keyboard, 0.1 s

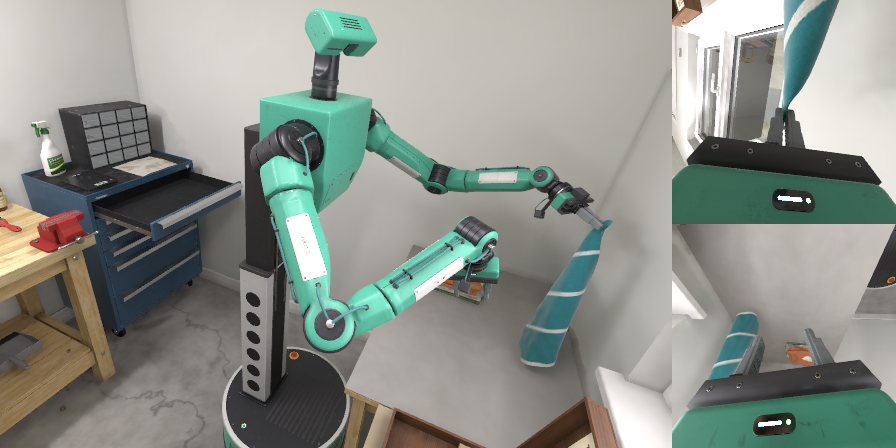R 408 548 726, 31 92 25, -92 23 33, 60. L 785 394 881, 40 27 -87, 91 1 42, 5. Base. Camera 1740, 5 47 88, 99 -10 0

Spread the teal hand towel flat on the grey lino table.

R> f1 s1 e1 j2 L> f1 s4 e3 x5
